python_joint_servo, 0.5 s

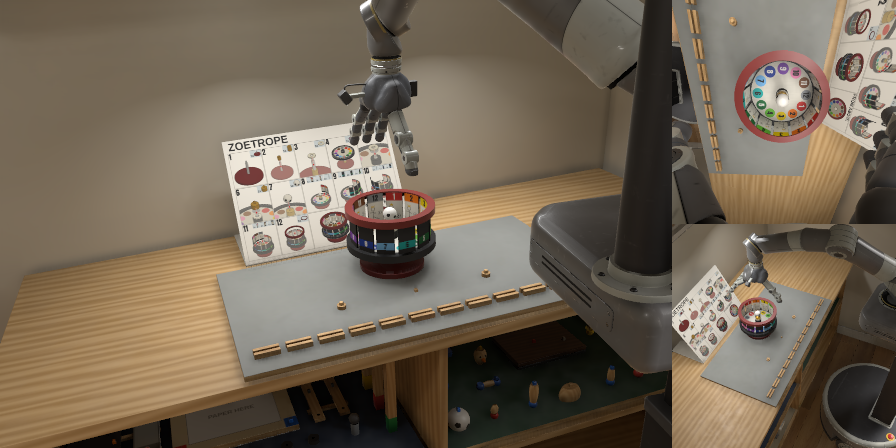R joints -51 47 -46 84 16 74 -31, 648 241 1023, 3 2 -100, 99 15 3, 152, tips 0 -118 157, 30 117 161, 0 118 161, -30 116 161. Torso joints 813. Base. Camera -548 529 1414, 91 -13 -40, -17 -98 -7
arm.servo_j([-0.896, 0.824, -0.799, 1.459, 0.285, 1.292, -0.542])
arm.gripper.move(0.152)
arm.move_thumb(0.000, -0.118, 0.157)
arm.move_index(0.030, 0.117, 0.161)
arm.move_middle(0.000, 0.118, 0.161)
arm.move_ring(-0.030, 0.116, 0.161)
torso.move(0.813)
base.move(0.000, 0.000, 0.000)

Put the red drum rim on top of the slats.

finish()
